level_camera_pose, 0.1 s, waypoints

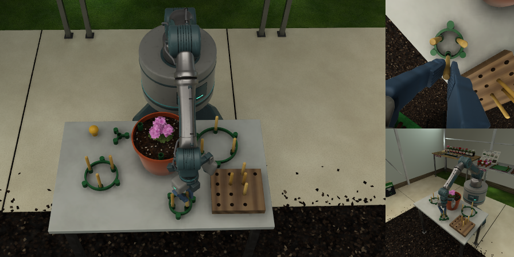R 11 1542 799, 0 100 0, 77 0 64, 10. Base. Camera 1657, 1 82 58, 100 -2 0
R503885450500600500577500564010 B500500500

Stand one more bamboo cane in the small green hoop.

R503889450500600500577500563000 B500499500
